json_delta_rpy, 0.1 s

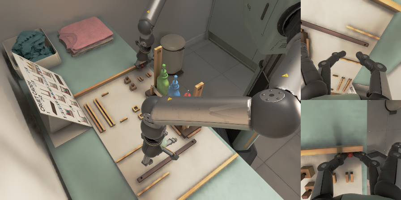R 561 -231 29, 12 -21 -97, -86 -52 1, 12, tips 0 -17 145, 23 100 131, 0 12 147, -23 99 132. L 540 391 145, -2 0 -100, 69 72 -1, 25, tips 0 23 145, 23 -102 129, 0 -20 147, -23 -102 129. Base. Camera 569 718 949, -3 -60 -80, -100 7 -1

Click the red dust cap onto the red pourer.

{"right": {"grip": 0.00, "thumb": {"thumb_x": 0.0, "thumb_y": -2.6, "thumb_z": 0.2}, "middle": {"middle_x": 0.0, "middle_y": 1.3, "middle_z": -0.7}}}
